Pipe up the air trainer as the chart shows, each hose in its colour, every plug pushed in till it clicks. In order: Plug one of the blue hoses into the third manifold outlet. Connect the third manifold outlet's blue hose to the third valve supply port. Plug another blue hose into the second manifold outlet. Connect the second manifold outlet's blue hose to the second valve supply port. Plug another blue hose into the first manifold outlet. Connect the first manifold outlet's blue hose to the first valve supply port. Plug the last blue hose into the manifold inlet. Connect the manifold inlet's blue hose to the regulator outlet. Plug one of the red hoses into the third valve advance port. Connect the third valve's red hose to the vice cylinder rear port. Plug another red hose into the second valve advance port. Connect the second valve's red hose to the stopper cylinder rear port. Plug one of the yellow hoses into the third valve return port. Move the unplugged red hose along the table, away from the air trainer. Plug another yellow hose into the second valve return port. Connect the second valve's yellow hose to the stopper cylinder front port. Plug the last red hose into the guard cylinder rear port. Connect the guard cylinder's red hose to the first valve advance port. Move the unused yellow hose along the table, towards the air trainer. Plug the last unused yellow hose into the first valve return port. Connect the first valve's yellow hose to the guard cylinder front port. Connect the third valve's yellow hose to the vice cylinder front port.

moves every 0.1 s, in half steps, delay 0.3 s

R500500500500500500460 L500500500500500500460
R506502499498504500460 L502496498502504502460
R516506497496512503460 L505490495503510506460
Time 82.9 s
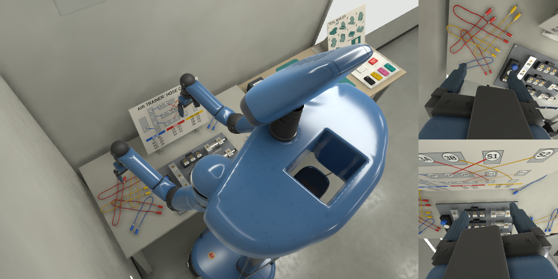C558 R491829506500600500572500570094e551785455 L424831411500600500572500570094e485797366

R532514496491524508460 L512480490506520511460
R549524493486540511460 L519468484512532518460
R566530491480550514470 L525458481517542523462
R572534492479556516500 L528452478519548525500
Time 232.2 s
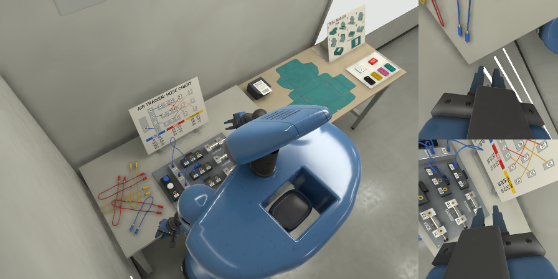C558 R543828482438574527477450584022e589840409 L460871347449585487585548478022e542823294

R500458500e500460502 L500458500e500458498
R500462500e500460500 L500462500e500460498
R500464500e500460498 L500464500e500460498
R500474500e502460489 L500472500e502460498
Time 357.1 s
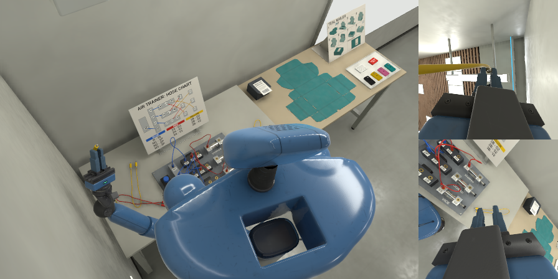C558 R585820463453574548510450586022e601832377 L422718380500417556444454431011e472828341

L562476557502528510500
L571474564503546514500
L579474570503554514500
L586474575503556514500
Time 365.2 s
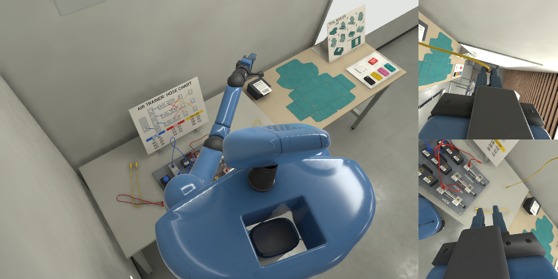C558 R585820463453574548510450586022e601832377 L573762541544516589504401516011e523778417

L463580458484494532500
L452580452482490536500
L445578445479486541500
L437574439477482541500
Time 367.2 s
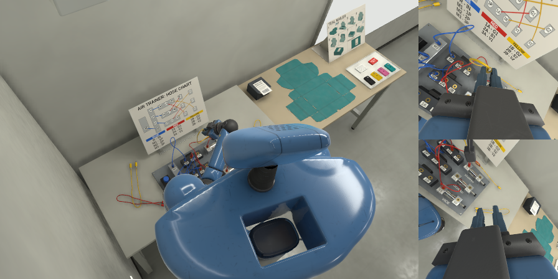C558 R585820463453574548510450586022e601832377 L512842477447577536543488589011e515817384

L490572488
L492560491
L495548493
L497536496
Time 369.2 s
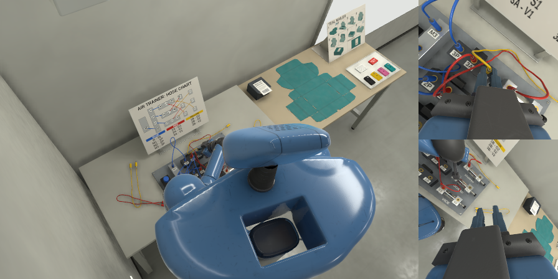C558 R585820463453574548510450586022e601832377 L505878469445579526542500591011e512821379

hold
L500516498
L499524496
L499528496
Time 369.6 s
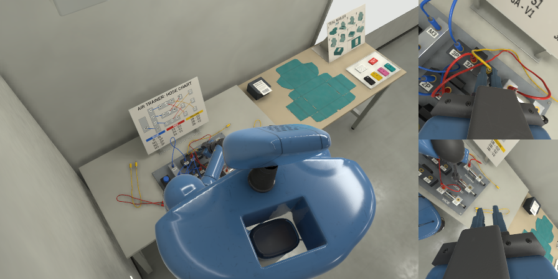C558 R585820462453574548510450586022e601832377 L506878469444579526542499591011e512821379

L499528496
L498514498
L498504498
L498502500
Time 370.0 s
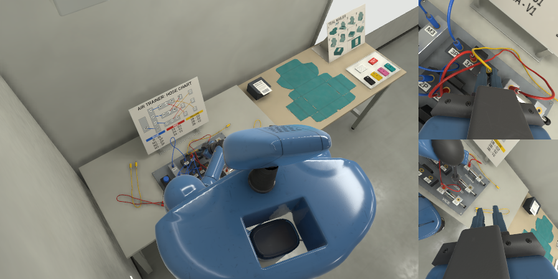C558 R585820462453574548510450586022e600831377 L506880469444578527542499591011e512820379

hold
hold
L500502500500500498511
hold
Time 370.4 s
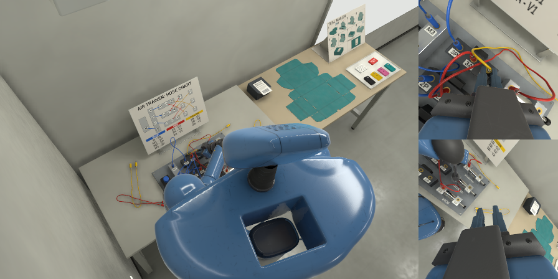C558 R585821463453574548510450586022e601832377 L506880469445579526542500591011e512821379

L500502500500500500500
hold
hold
hold
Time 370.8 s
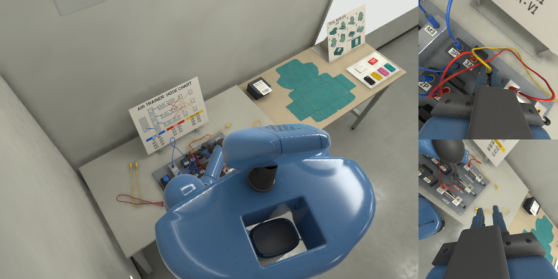C558 R585820463453574548510450586022e601832377 L506880469445580526542500591011e512820380

hold
hold
L500498498
L506490497
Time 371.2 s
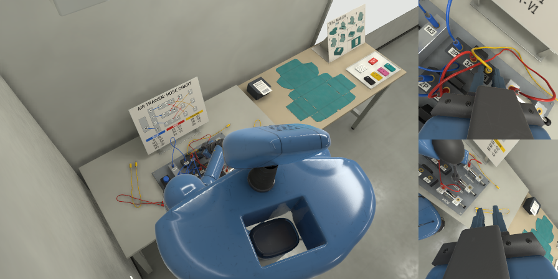C558 R585820463453574548510450586022e601832377 L506880469445579526542500591022e512820380

L515480493499500496500
L526464489493500487500
L533450483487500476500
L535432483483500463500
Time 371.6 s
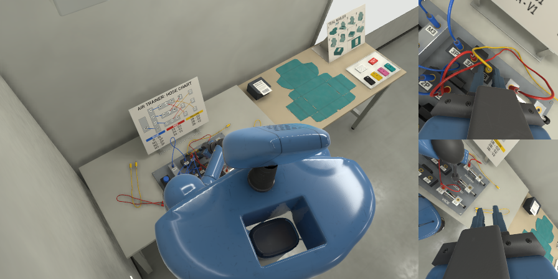C558 R585820463453574548510450586022e601832377 L506879469445580526542500591022e512821379

L535420483479500455500
L528408488483500463500
L517404493489500476500
L503416495503500485500
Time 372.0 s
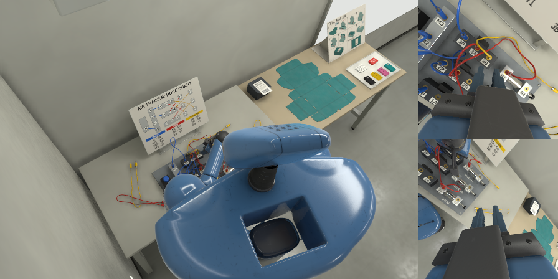C558 R585820463453574548510450586022e601832377 L514866465465592517542499591022e511821379

L491430498517500491500
L469446488519500494500
L445456478520498496500
L420462466520498498500
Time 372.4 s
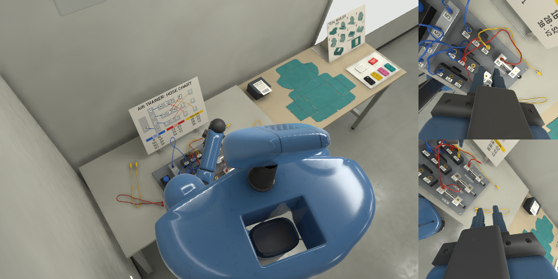C558 R585821463453574548510450586022e601832377 L517847464481597516542494590022e509819383

L402464458520498498500
L393470453516498501500
L393476449513496504500
L393486449509492506500
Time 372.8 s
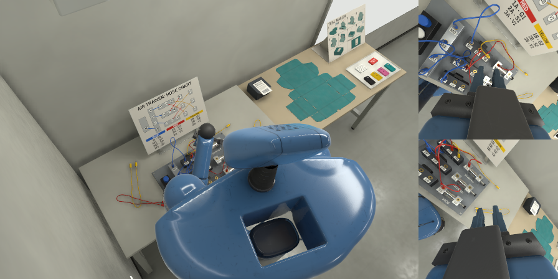C558 R585820463453574548510450586022e601832377 L503838458484594531542478588022e503824375

L393494449505492505500
L392504447501490506500
L390512448499490506500
L392522445495488505500
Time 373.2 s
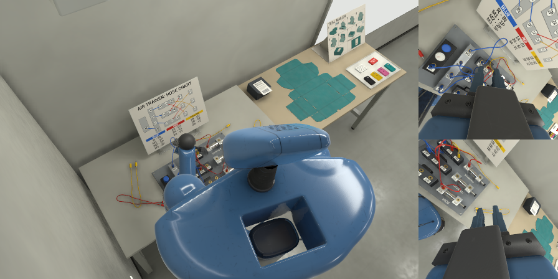C558 R585820463453574548510450586022e601832377 L479833447481590539539471587022e496828362

L392532445493488503500
L394542445490488500500
L393548443487486498500
L393558443485488497500
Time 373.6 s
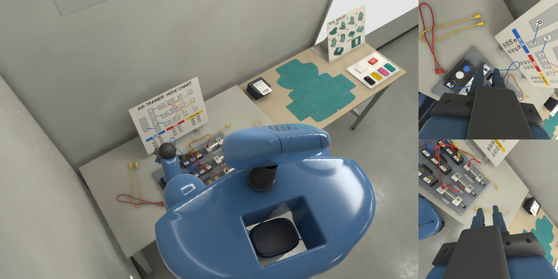C558 R585820463453574548510450586022e601832377 L455836435475590536533473591022e492830354

L395568443484488493500
L395576443484488489500
L398584444481490485500
L409592448480492479500
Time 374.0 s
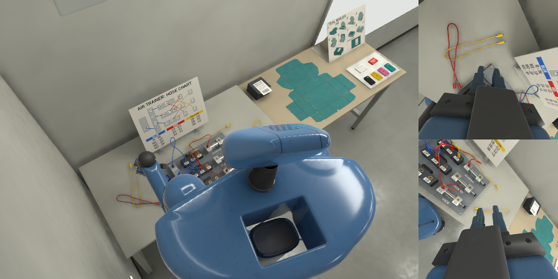C558 R585820463453574548510450586022e601832377 L432848423475594525524481595022e488830351

L424594454479494476500
L448590465481496475500
L472580479484498479500
L490566490490498488500
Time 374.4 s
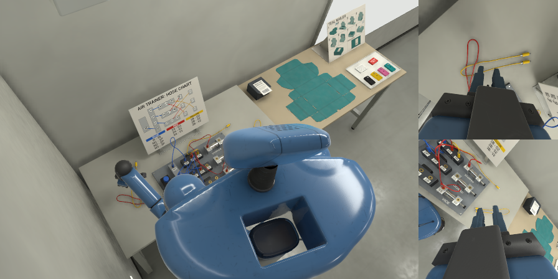C558 R585820463453574548510450586022e601832377 L411867411488599510516492598022e479828354

L500550498
L502532500
L502516500500500500500
L500508500
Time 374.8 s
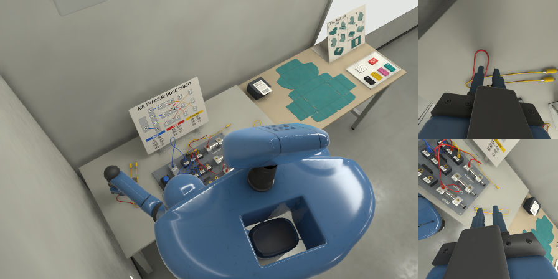C558 R585820463453574548510450586022e601832377 L405884407501600500513500599022e469825359

hold
L500500500
hold
hold
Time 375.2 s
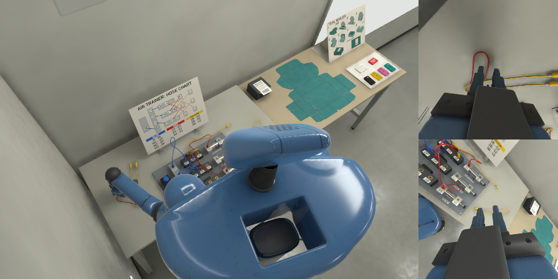C558 R585820463453574548510450586022e601832377 L405887407501600500513500599022e469825359

L500502500
L500506500
L500510500
L502510500
L502510500
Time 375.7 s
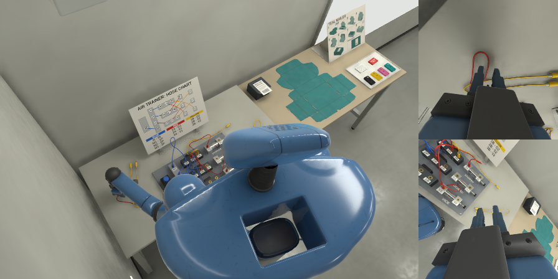C558 R585820463453574548510450586022e601832377 L405887407501600500513500599022e469825359

L500510500
L500510500
L500510500
L500512500
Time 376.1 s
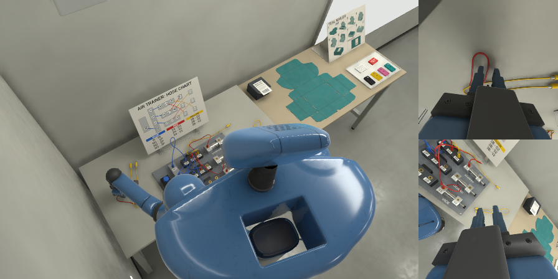C558 R585820463453574548510450586022e601832377 L406890407501600500513500599022e469825359

L500510500
L500506500
hold
hold
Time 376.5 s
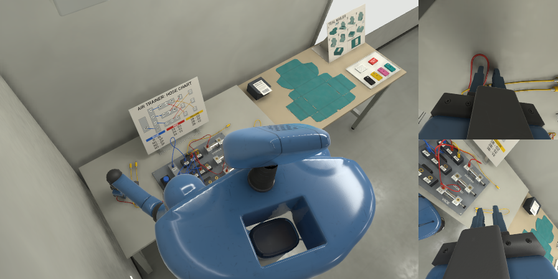C558 R585820463453574548510450586022e601832377 L406892407501600500513500599022e469824360

L500500500500500500478
hold
hold
hold
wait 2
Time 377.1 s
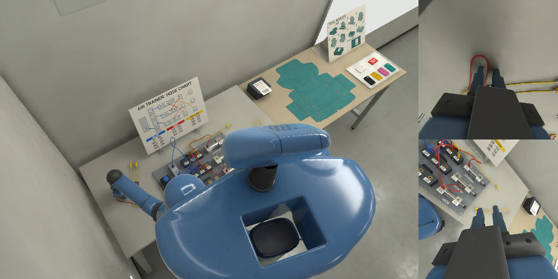C558 R585820463453574548510450586022e601832377 L406893407501600500513500599022e469824360

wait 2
L498494500
L496488501
L492476502
L488462502
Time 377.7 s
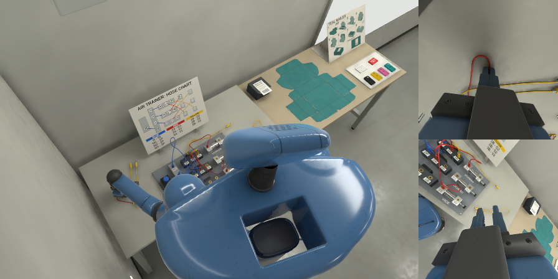C558 R585820463453574548510450586022e601832377 L405893407501600500513500599003e469824360

L483450505499502504500
L475442507500502508500
L469438510499500515500
L466434513499500518500
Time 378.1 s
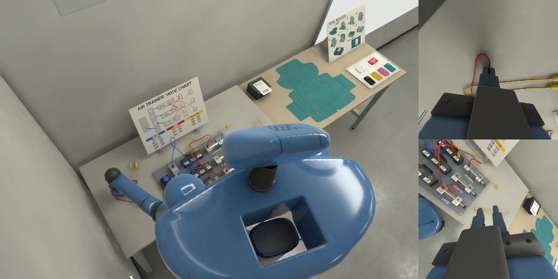C558 R585820463453574548510450586022e601832377 L404888408501600500513500599003e468824360

L466434515500500520500
L464434515502500520500
L466436515506500519500
L468436514507500517500
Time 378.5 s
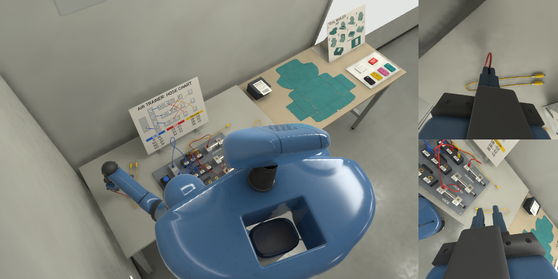C558 R585820463453574548510450586022e601832377 L397874410490600500514502599003e466823362

L472434514509500517500
L476434515509500517500
L478434512509498517500
L480432512511498516500
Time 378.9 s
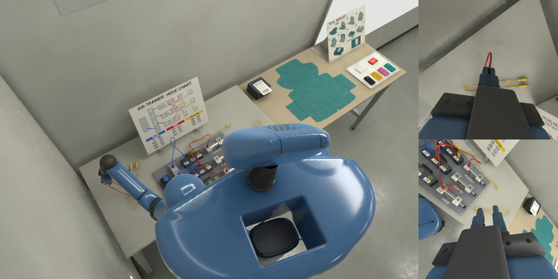C558 R585820463453574548510450586022e601832377 L390860413476597503514500599003e465822363

L484434511511500516500
L486434511511500516500
L486432511511500514500
L488432510511500514500
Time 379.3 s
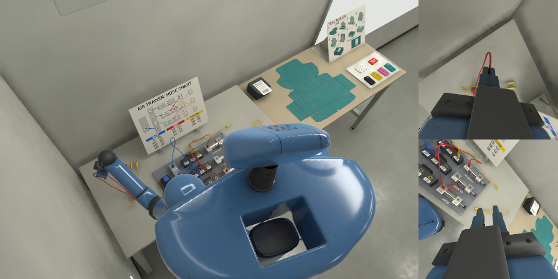C558 R585820463453574548510450586022e601832377 L385845417464593511514494599003e464821364

L489432508513500514500
L489432508513500514500
L489430508511500514500
L491430508511500516500
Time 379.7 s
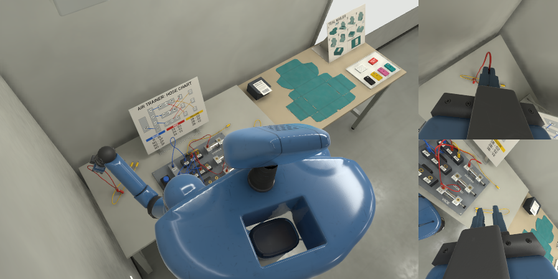C558 R585820463453574548510450586022e601832377 L382830419453587518515487598003e463821365

L493432507511500516500
L493432507513500514500
L493440507510500512500
L495452505508500511500
